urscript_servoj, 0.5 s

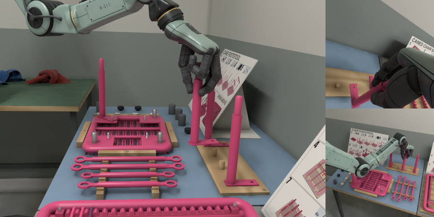R joints 15 35 74 1 -72 -2, 785 -171 217, 1 0 -100, 97 -23 1, 12, tips 19 39 149, 31 67 150, 8 71 150, -13 52 68. Torso joints 764. Base. Camera 832 -946 372, -16 95 -27, 98 18 3
servoj([0.2700, 0.6170, 1.2894, 0.0211, -1.2530, -0.0335])
rq_move(229)
set_thumb([0.019, 0.039, 0.149])
set_index([0.031, 0.067, 0.150])
set_middle([0.008, 0.071, 0.150])
set_ring([-0.013, 0.052, 0.068])
set_torso([0.764])
set_base([0.000, 0.000, 0.0000])

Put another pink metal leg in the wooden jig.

servoj([0.3721, 0.3885, 1.7259, 0.2173, -1.5038, -0.3127])
rq_move(255)
set_thumb([0.021, 0.056, 0.144])
set_index([0.029, 0.059, 0.147])
set_middle([0.008, 0.063, 0.147])
set_ring([-0.013, 0.051, 0.068])
set_base([0.000, 0.000, -0.0002])
